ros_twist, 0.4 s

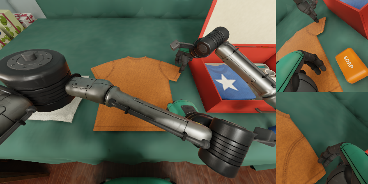R 703 -208 58, 0 0 -100, 100 -2 0, 45, tips 15 17 125, 24 77 125, 6 77 125, -10 40 66, -21 39 60. L 423 -145 60, 0 0 -100, -100 2 0, 45, tips 15 -17 124, 24 -77 125, 6 -77 125, -10 -40 66, -21 -39 59. Base. Head 0 27. Camera 296 0 434, 56 0 -83, 0 -100 0

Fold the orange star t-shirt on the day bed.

right_twist: {linear: {x: -0.001, y: 0.002, z: -0.042}, angular: {x: 0.00, y: 0.00, z: 0.00}}
right_gripper: {position: 0.045}
right_thumb: {thumb_x: 0.000, thumb_y: 0.000, thumb_z: 0.000}
right_index: {index_x: 0.000, index_y: 0.000, index_z: 0.000}
right_middle: {middle_x: 0.000, middle_y: 0.000, middle_z: 0.000}
right_ring: {ring_x: 0.000, ring_y: 0.000, ring_z: 0.000}
right_little: {little_x: 0.000, little_y: 0.000, little_z: 0.000}
left_twist: {linear: {x: 0.014, y: 0.000, z: -0.046}, angular: {x: 0.00, y: 0.00, z: 0.00}}
left_gripper: {position: 0.045}
left_thumb: {thumb_x: 0.000, thumb_y: 0.000, thumb_z: 0.000}
left_index: {index_x: 0.000, index_y: 0.000, index_z: 0.000}
left_middle: {middle_x: 0.000, middle_y: 0.000, middle_z: 0.000}
left_ring: {ring_x: 0.000, ring_y: 0.000, ring_z: 0.000}
left_little: {little_x: 0.000, little_y: 0.000, little_z: 0.000}
cmd_vel: {linear: {x: 0.000, y: 0.000}, angular: {z: 0.000}}
head: {pan: 0.00, tilt: 0.00}
